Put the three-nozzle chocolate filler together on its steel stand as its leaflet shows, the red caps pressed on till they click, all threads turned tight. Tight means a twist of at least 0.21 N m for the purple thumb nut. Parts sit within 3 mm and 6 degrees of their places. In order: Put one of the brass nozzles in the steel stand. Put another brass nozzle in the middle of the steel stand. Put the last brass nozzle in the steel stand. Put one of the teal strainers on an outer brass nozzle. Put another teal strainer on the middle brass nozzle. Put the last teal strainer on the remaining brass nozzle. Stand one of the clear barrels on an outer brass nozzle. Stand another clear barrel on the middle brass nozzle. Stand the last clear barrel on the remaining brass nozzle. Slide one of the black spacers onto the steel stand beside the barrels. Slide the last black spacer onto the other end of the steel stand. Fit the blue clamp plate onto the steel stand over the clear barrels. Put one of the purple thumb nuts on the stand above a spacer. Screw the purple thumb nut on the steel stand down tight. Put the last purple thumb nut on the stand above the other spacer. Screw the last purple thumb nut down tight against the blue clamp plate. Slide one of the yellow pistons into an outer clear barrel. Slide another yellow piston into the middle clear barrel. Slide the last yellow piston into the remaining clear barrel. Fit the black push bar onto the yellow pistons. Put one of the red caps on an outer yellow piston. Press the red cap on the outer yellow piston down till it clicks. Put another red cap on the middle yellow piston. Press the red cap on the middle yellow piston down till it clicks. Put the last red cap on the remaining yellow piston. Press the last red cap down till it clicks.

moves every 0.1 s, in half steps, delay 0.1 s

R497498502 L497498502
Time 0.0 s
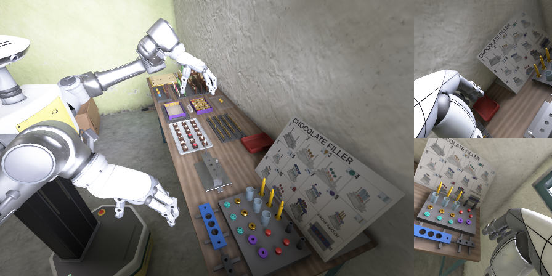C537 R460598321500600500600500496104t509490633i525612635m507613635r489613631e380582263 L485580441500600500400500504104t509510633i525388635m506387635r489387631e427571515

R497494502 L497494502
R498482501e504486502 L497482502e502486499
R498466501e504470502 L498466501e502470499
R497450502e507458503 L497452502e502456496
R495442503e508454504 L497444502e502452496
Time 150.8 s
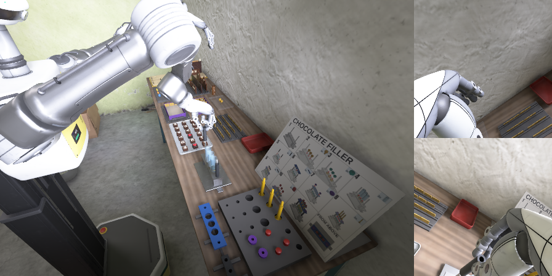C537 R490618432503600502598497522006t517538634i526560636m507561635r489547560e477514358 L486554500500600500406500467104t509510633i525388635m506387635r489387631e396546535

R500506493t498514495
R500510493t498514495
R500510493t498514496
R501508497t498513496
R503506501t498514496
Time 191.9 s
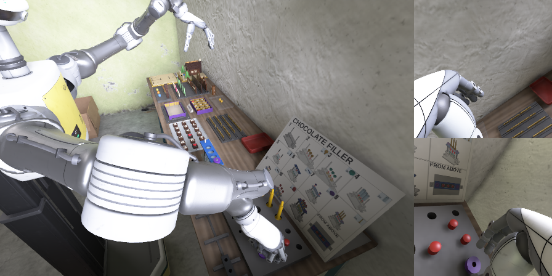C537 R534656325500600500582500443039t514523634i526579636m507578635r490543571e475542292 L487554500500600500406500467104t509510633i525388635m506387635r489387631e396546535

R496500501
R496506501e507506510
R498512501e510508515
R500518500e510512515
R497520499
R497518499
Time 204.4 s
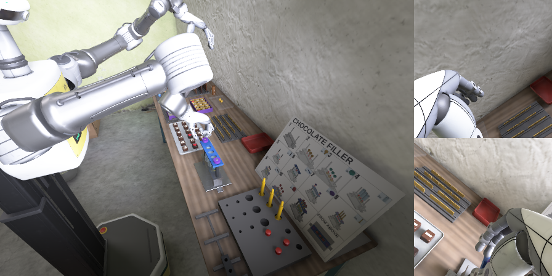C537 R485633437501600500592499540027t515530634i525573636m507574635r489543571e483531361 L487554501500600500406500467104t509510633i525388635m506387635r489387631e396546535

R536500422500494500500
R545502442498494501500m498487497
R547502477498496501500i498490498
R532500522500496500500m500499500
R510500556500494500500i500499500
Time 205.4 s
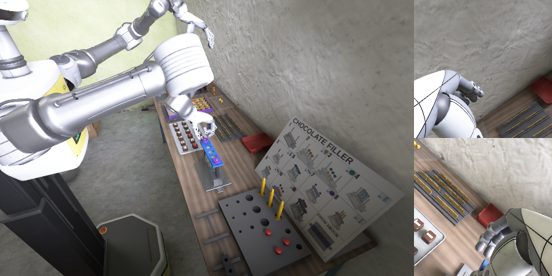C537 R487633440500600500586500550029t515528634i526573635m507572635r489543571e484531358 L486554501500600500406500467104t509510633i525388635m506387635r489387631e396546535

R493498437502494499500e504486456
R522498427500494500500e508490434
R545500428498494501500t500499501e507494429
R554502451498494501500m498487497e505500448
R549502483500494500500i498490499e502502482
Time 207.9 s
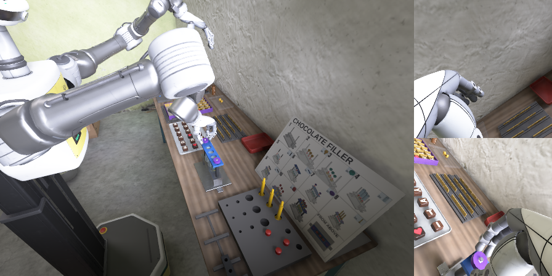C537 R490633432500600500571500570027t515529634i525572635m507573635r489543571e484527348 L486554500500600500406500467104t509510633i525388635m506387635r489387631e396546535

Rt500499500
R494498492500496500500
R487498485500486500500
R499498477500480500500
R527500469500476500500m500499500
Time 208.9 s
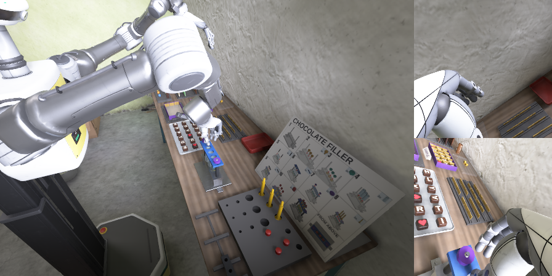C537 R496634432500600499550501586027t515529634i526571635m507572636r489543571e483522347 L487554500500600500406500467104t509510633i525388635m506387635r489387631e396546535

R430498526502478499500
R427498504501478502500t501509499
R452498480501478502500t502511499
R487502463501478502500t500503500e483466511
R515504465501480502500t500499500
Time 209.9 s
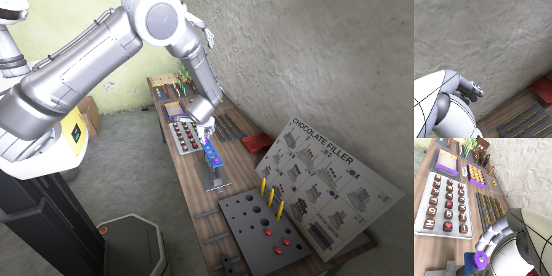C537 R490633432500600500521500598029t515528634i526573635m507573636r489543571e470507371 L486554501500600500406500467104t509510633i525388635m506387635r489387631e396546535

Rm500499500
hold
Rt500503500i500496500m500497500
Rt501504500i500495500m500495500
Ri500495500m500495500
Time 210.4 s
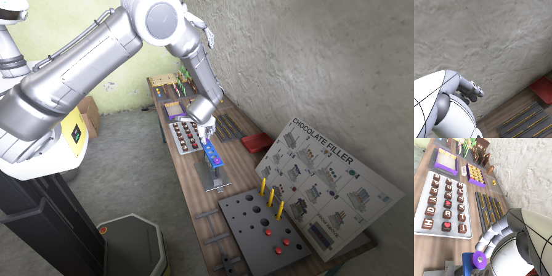C537 R491633432500600500522500598025t515530634i526571636m507570635r489543571e469507373 L486554501500600500406500467104t509510633i525388635m506387635r489387631e396546535

Rt500499500i500494500m500500499
Rt500506499i499497499m500497499
Rt502518495i498492497m500491496r500500497
Rt503529490i498487495m499486494
Rt502522493i499489497m499489496r500500497
R499500498502512499500t502520494r500500497
R493504500500528500500t501519494i498490497r500500497
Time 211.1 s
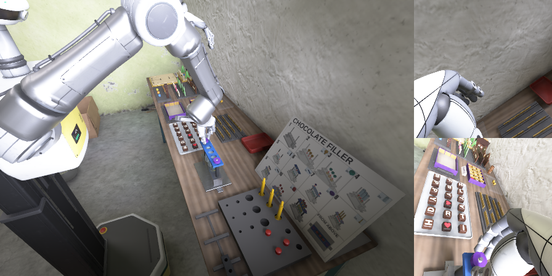C537 R490633432500600500522500598019t516533634i526568635m506568635r489543568e469507373 L486554501500600500406500467104t509510633i525388635m506387635r489387631e396546535

R494502495501540502500t502522493r500500497e591598346
R499500491501546502500t502526490i498491496m500489495r500501497e568598380
R501498494502550499500t502528489i498487495m500484493r500501497
R497498499499568498500t502527489i497485494r500501497
R497498499499592498500t502526490r500501497
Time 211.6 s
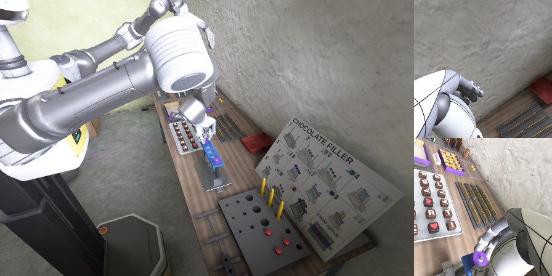C537 R490634432499600500552501585017t516535633i527568635m506568635r489544564e483524347 L487554500500600500406500467104t509510633i525388635m506387635r489387631e396546535

R497498499501610497500t502526490i496485495e501528565
R497498499501616497500t502526489r500501499
R496498498499616498500t502527489r500502499
R498498497499616498500t502527489e484530591
R498498497499616498500t502527489
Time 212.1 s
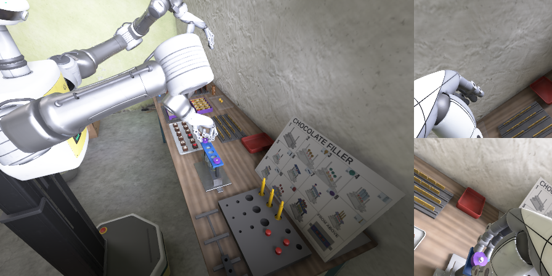C537 R490634432500600500598500521017t516534634i527567635m507568635r489545561e483531361 L487554501500600500406500467104t509510633i525388635m506387635r489387631e396546535

R497498495499614498500t502527489
R495498493498584501500t502528489i497487495
R495498493498542501500t502528489i496487495
Rt502527489
Rt502527490
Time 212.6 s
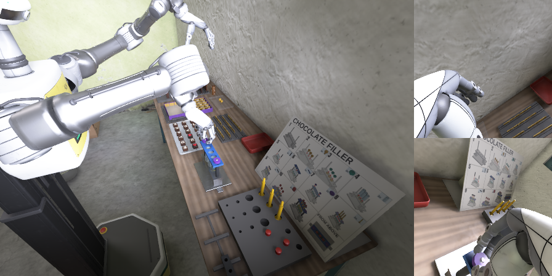C537 R490634433500600500579500438017t516534633i527565635m507569636r489547560e481539376 L487554501500600500406500467104t509510633i525388635m506387635r489387631e397546535

Rt502527489
R494498492500528500500t502527489
R493498493500564500500t502527489
R494498495500562500500t502527489
R494498495500532500500t502527490m498482492
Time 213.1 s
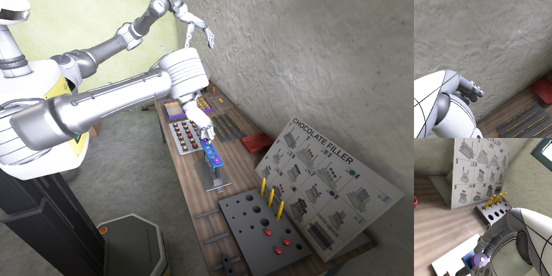C537 R490633433500600500564500423018t516534633i526566635m508570636r489547560e480542378 L487554501500600500406500467104t509510633i525388635m506387635r489387631e396546535

R494498495501510502500t502527490
Rt502527490i497488496
Rt502525491i497489496m500485493
Rt501511497i499495499m500493498
Rt500500499i499500500m500501500
Rt500499500i500501500
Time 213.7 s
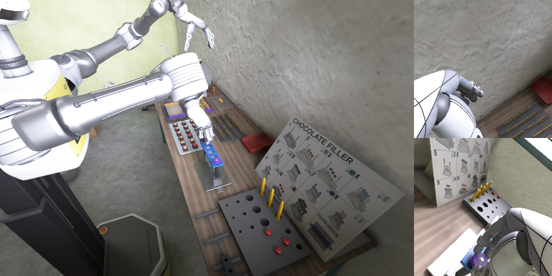C537 R490633433500600500552500415018t516533634i527566635m507568636r489547560e480544379 L487554501500600500406500467104t509510633i525388635m506387635r489387631e396546535

Rm500501500
R495500496t500499500i499500500m500501500
Rt500499500i499501500m500502500
Rt499495500i499505500m500505500r500499502
Rt499494500i499507499m500506499r500498505
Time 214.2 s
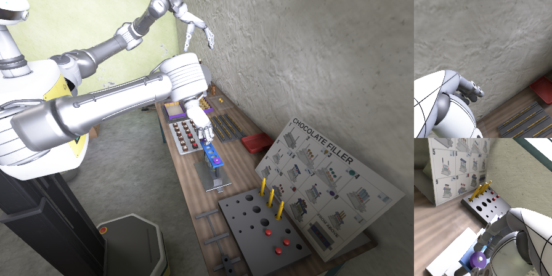C537 R490633432500600500552500414023t515531634i527570636m507571636r489547560e480544379 L487554500500600500406500467104t509510633i525388635m506387635r489387631e396546535

Ri498508499r500499505
Ri499504500r500499506
Rm500501500r500499505
Ri500499501r500499505
R499482496r500499504
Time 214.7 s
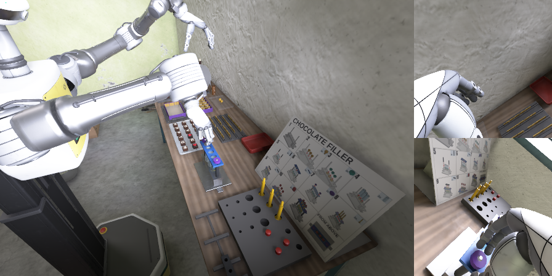C537 R490634433500600500552500415036t514525634i526578635m507577635r489545568e480544379 L487554501500600500406500467104t509510633i525388635m506387635r489387631e396546535

R499462496i500499500
R508450487500496500500
R519452475500492500500
R539460451500484500500
R558472429500478500500t500499500i500499500
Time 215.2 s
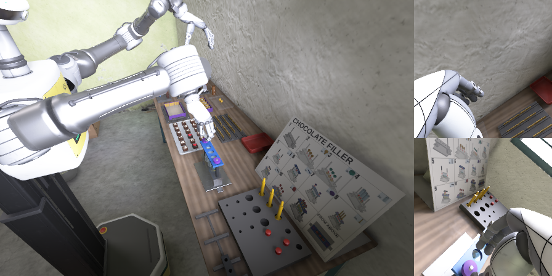C537 R492625430500600500554500416035t514525634i526576635m507577635r489544571e481538375 L486554501500600500406500467104t509510633i525388635m506387635r489387631e396546535

R571484413500474500500t500502500i500496500m500497500
R574492410500472500500t500503500i500495500m500496500
R574500410500470500500i500495500m500496500
R574506410499470498500t500503501m500496500
R574510410499472498500i500498500m500497500
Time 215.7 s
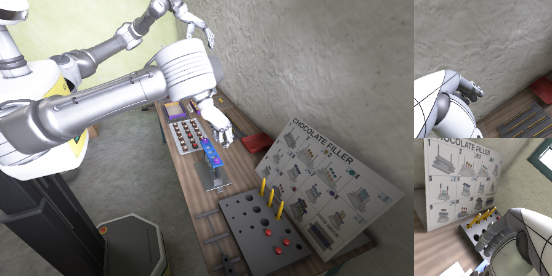C537 R507622413499600500570501429030t515527634i526572635m507574635r489544571e485531352 L487554500500600500406500467104t509510633i525388635m506387635r489387631e396546535

R573512409500472500500t500503500e502498411
R573516409500472500500t500504499i500497500m500498500
R573516411502472499500t500501500i500499500m500501500
R573520411501472497500t500503500i500499500m500499500
R573522411501472497500t500500501i500502500m500501500
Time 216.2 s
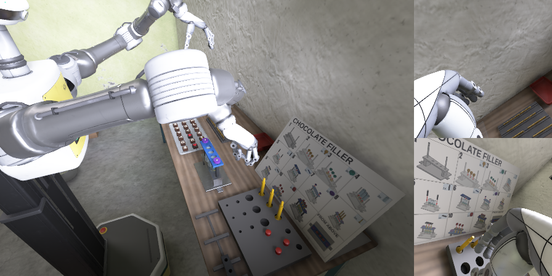C537 R528626388499600500587501452022t515531634i526568635m507570635r489544571e485531328 L487554500500600500406500467104t509510633i525388635m506387635r489387631e396546535

R573524411500472500500t500501500i500501500m500499500
R572524414500472500500
R570526418502474499500
R565528424502476499500
R550528439502480499500
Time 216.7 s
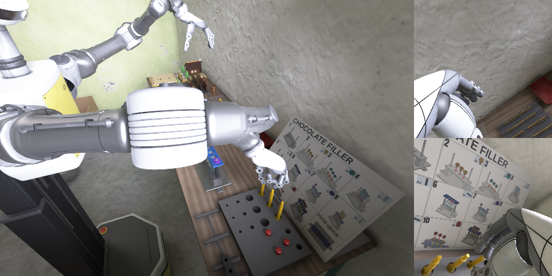C537 R546632366499600499597501475021t515532634i526569635m507569635r489544571e482536308 L487554500500600500406500467104t509510633i525388635m506387635r489387631e396546535

R536524456501486497500e500524486
R519514478e502512499
R507504493502498499500
R498498501
hold
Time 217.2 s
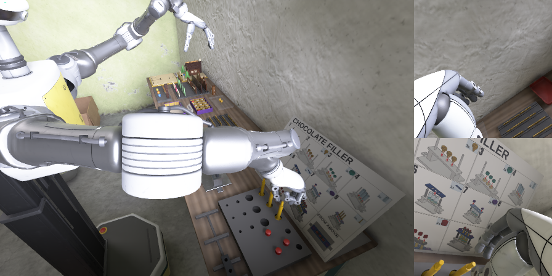C537 R555638356500600500599500485021t515532634i526569635m507569635r489544571e481540303 L487554500500600500406500467104t509510633i525388635m506387635r489387631e396546535

hold
hold
R498498501
R498498504
hold
hold
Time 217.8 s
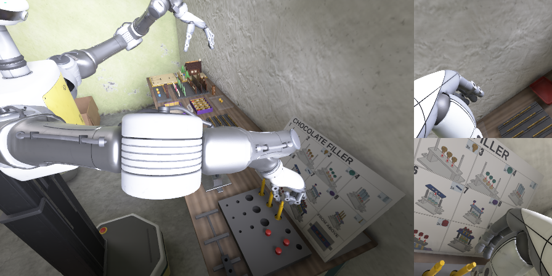C537 R555638356500600500599500485021t515532634i526569635m507569635r489544571e481540303 L487554500500600500406500467104t509510633i525388635m506387635r489387631e396546535

hold
R494504499
R494512499
R496520501
R497524499
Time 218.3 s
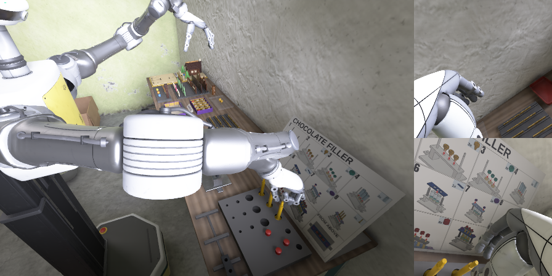C537 R554639356500600500599500485021t515532634i526569635m507569635r489544571e481541303 L487554500500600500406500467104t509510633i525388635m506387635r489387631e396546535

R497526499
R499526498
R497522499
R497518499
R497514499
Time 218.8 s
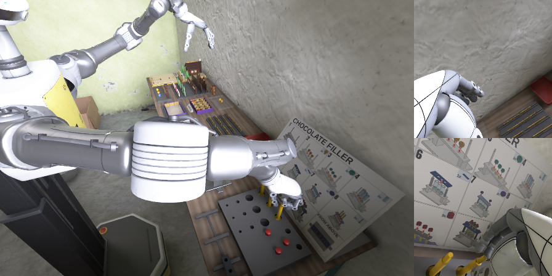C537 R554646356500600500599500485021t515532634i526569635m507569635r489544571e482544305 L487554500500600500406500467104t509510633i525388635m506387635r489387631e396546535

R497508499
R497502499
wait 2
Rt500503500i500497500m500497500
Rt501505500i500495500m500496500
Ri500495500m500496500
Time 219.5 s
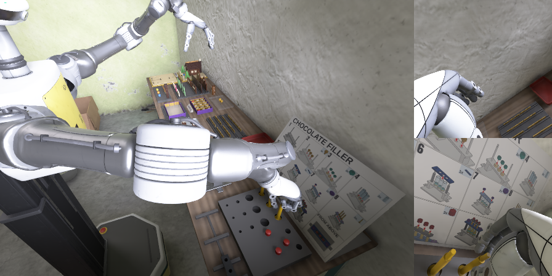C537 R554648356500600500599500485019t516533634i526568635m507568635r489544571e483546305 L487554500500600500406500467104t509510633i525388635m506387635r489387631e396546535

Rt501504500i500495500m500496500
Rt501504500i500495500m500496500
Ri500495500m500496500
Rt501504500i500494500m500496500
Rt500499500i500494500m500496500
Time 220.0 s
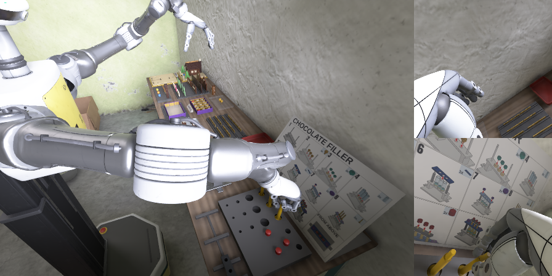C537 R554648356500600500599500485006t517539634i526561636m506562635r489544571e483546305 L487554500500600500406500467104t509510633i525388635m506387635r489387631e396546535

Ri500500499m500495500
Rt500504499i499497499m500499500
Rt501512497i499497499m500499499r500500498
Rt502514496i499495498m500499498r500500497
Rt501511497i499494498m500496498
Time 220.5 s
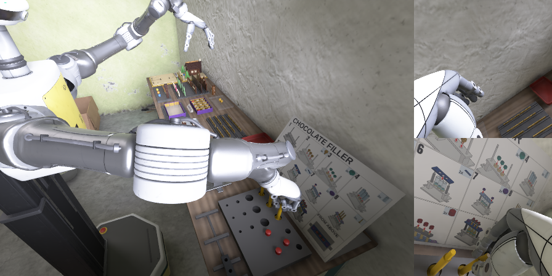C537 R554648356500600500599500485003t517540634i526559636m507560636r489544571e483546305 L487554500500600500406500467104t509510633i525388635m506387635r489387631e396546535

Rt501510497i498493497m500494497r500500497
R498482501t501509497i498493498r500500497
R498460501t501510497r500500497
R497436499t501510497r500501497
R493426500
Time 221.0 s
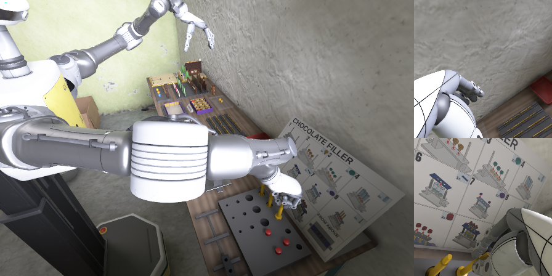C537 R555645356500600500599500485002t517541634i526558636m507560635r489544566e482544305 L487554500500600500406500467104t509510633i525388635m506387635r489387631e396546535

R485422510500498500500t501510497i498494498r500501497
R469430526500494500500
R452436543499492498500t501511497r500501497e491460504
R435442557499488498500t501512496m499494497e492458510
R424446566500486500500t501513496i498492497m499493497r500501498e495464513
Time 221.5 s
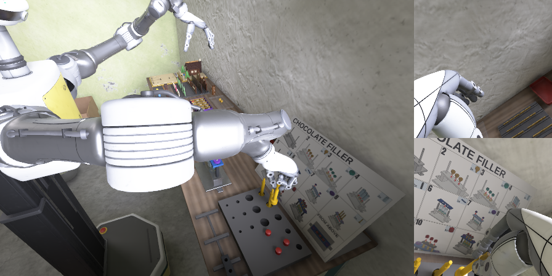C537 R548626362501600500599499490002t517541634i526558636m507560635r489546562e478534301 L487554500500600500406500467104t509510633i525388635m506387635r489387631e396546535

R419452570500486500500t501514495e497470517
R418458571500486500500t501514495e500470524
R417460574500484500500t501514495
R415464575500484500500t501513496
R414468573500484500500t501513496
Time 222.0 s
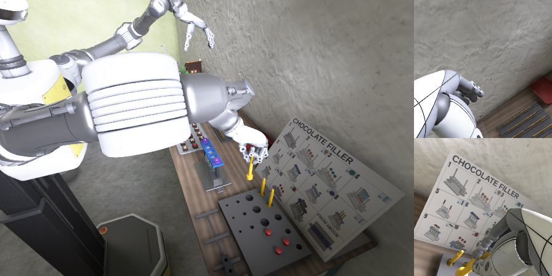C537 R528614380502600500600498503001t517541634i526558636m506560635r489546560e477524305 L487554500500600500406500467104t509510633i525388635m506387635r489387631e396546535

R414472573500486500500t501513496
R414474576500486500500t500513495e508476558
R414480576500484500500t500513495e508478565
R415484575500484500500t500513495
R428496561500486500500t500513496
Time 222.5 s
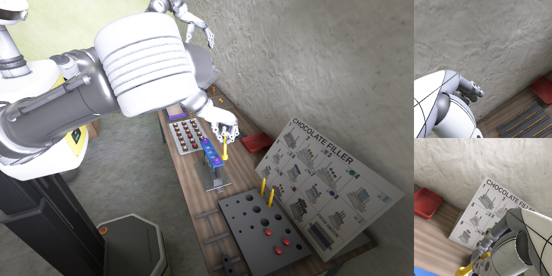C537 R509608398503600500599497515001t517541634i526558636m506560635r489546560e478518317 L487554500500600500406500467104t509510633i525388635m506387635r489387631e396546535

R449508542500490500500t500513496
R471520522t500513496
R487530506t500513496
R496528498t500513495
R498516497t499509497i499494498m500495498
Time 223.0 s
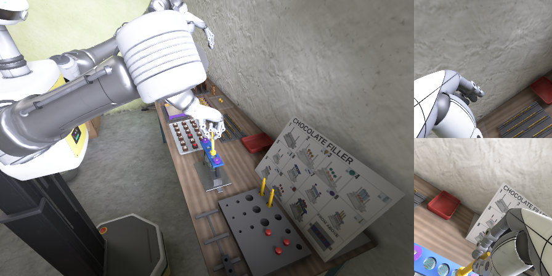C537 R498611409503600500598497522001t517541634i526558636m506560635r489546560e480518327 L487554500500600500406500467104t509510633i525388635m506387635r489387631e396546535

Rt499509497
Rt499509497
Rt499509497i498495498m500495497
Rt499509497
R501498497t499509497
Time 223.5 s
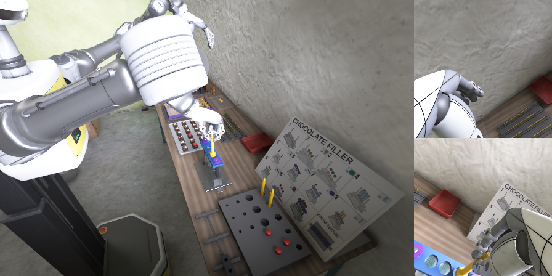C537 R498614408503600500598497522001t517541634i526557636m506560635r489546560e481520328 L486554500500600500406500467104t509510633i525388635m506387635r489387631e396546535

Rt499509497
R499498496t499509497
Rt499509497
Rt499509497
Rt499509497m500495498
Rt499509497
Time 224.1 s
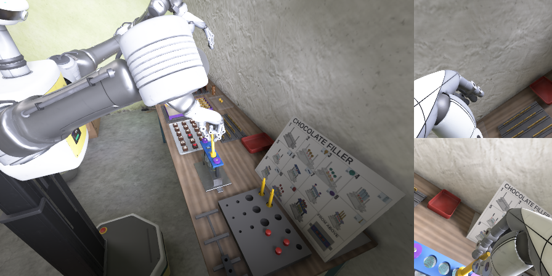C537 R498614408503600500598497522002t517541634i526558636m506560635r489546560e481520327 L487554500500600500406500467104t509510633i525388635m506387635r489387631e396546535

R499500498t499509497
R501500497503500501500t499509497
R502500499504500502500t499509497
R502500499504500502500t498509497
R499504498t498509497
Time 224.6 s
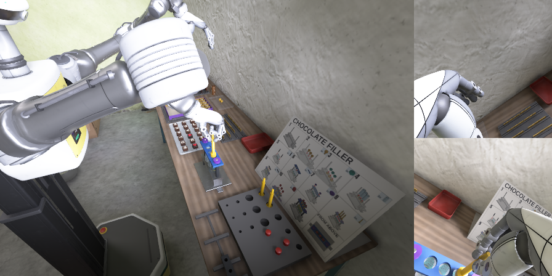C537 R498614408502600502598497521002t517541634i526558636m506560635r489546560e481520326 L487554500500600500406500467104t509510633i525388635m506387635r489387631e396546535

R496508498503500501500t498509497
R497510499t498509497
R499510498t498509497
R499510498t498509497
R498510497t498509497
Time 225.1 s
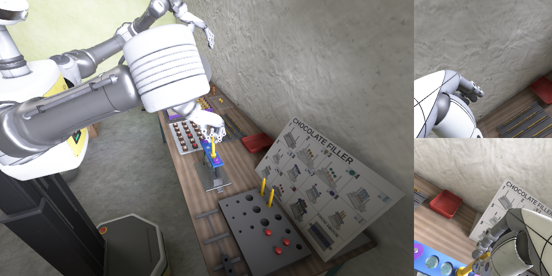C537 R498616408502600503598497521002t517541634i526558636m506560635r489546560e482522326 L487554500500600500406500467104t509510633i525388635m506387635r489387631e396546535

R498508497t498509497
R498506497t498509497
Rt498509497
R499500498t498509497
Rt498509497
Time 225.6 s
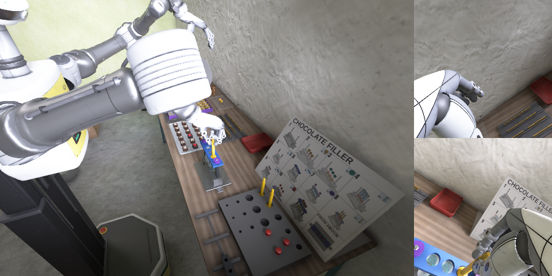C537 R498618408502600503598497521002t517541634i526558636m506560635r489546560e482523327 L487554500500600500406500467104t509510633i525388635m506387635r489387631e396546535

Rt498509497
Rt498509497
Rt498509497
R499500498t498509497i499495498
R497506499t497509497
R496514498t497509497
R496522498t497509497
R498528497t497509497
R499530498t497509497e507516514
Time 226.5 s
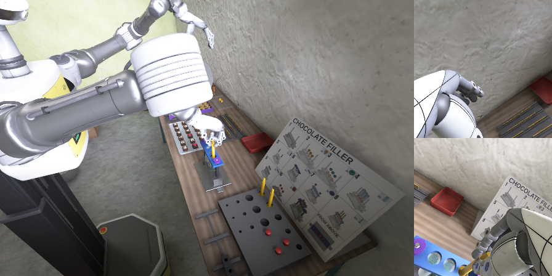C537 R498621408502600503598497521002t517541634i526557636m506560635r489546560e483525328 L487554500500600500406500467104t509510633i525388635m506387635r489387631e396546535

R499528498t497509497
R497526499t497509497
R498524497t497509497
R498516497t497509497
R499510498t497509497
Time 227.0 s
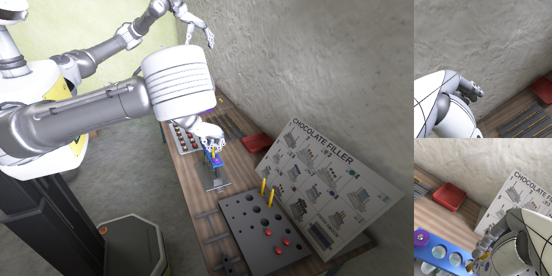C537 R498629408502600503598498521002t517541634i526557636m506560635r489546560e485529330 L487554500500600500406500467104t509510633i525388635m506387635r489387631e396546535

Rt497509497
Rt497509497
Rt497509497
Rt497509497
Rt498507498i499497499m500496498
Rt499502499i500499499m500499499
Rt500499500i500501500m500501500
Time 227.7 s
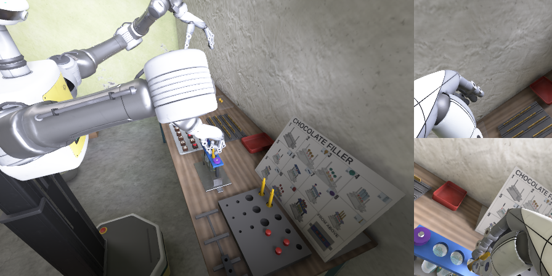C537 R498630408502600503598497521002t517541634i526557636m506560635r489546560e485530331 L487554500500600500406500467104t509510633i525388635m506387635r489387631e396546535

hold
Rt500499500i500501500m500501500
Rt500499500i500501500m500501500
Rt499497500i500503500m500503500
Rt499494500i500509500m500508500r500499503
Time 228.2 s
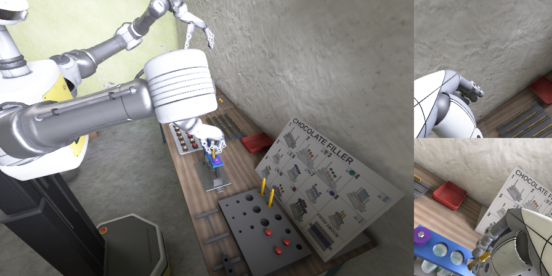C537 R498630408502600503598497521005t517539634i527559636m506562635r489546560e485530331 L487554500500600500406500467104t509510633i525388635m506387635r489387631e396546535

Ri500511499m500509500r500498506
Ri499510499m500508500r501497507
Ri499504499m500503500r500498507
Ri499499500m500498500r500499505
R499494498t500498500i500498501m500498500
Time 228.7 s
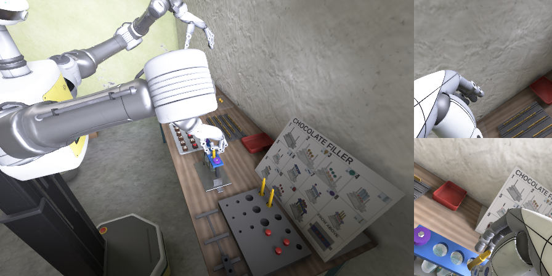C537 R498630408502600503598497521022t516533634i526571635m506572635r489543568e485530331 L487554500500600500406500467104t509510633i525388635m506387635r489387631e396546535

R499476498
R499456496r500500501
R508442490500502500500
R519440482500504500500
R537450470498508501500
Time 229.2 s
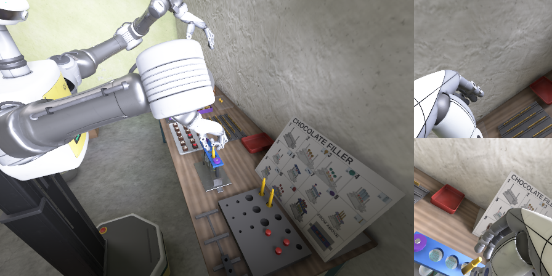C537 R498625408502600503598497521022t515532634i526570636m506570635r489543571e483526328 L487554500500600500406500467104t509510633i525388635m506387635r489387631e396546535

R553468457498510501500
R569488445498514501500
R581504437498516501500
R586516434498518501500e499518470
R586526434500518500500e501522473
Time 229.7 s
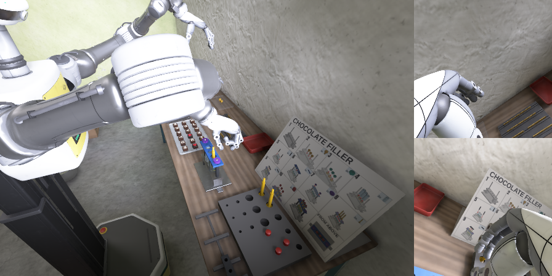C537 R513617397501600502599499511022t515532634i526570636m506570635r489543571e480523316 L487554500500600500406500467104t509510633i525388635m506387635r489387631e396546535

R582532436499518498500
R581538437499516498500
R579544439498516501500
R578548437500516500500
R571548444499516498500
